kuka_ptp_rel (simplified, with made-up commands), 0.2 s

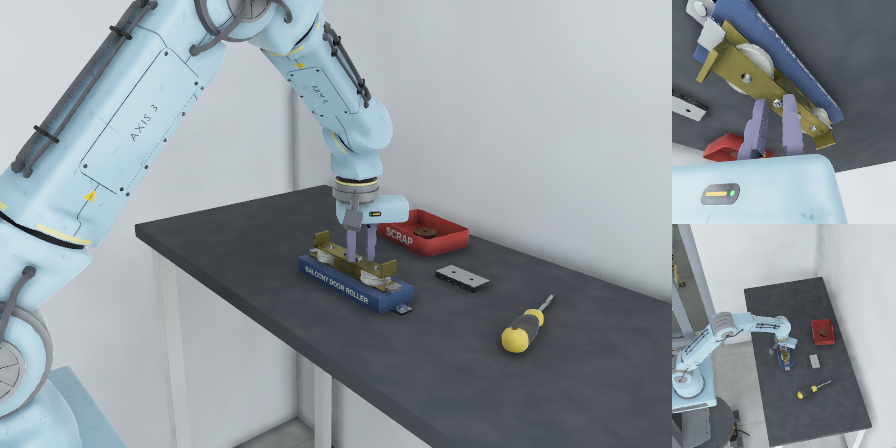R joints 6 35 19 99 -29 57 -55, 578 66 62, 0 0 -100, -86 52 0, 17. Torso joints 433. Base. Camera 9 -577 412, 60 73 -33, 77 -63 1

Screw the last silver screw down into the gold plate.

PTP_REL {A1 4.14, A2 0.70, A3 5.56, A4 0.35, A5 -4.44, A6 0.80, A7 -20.98}
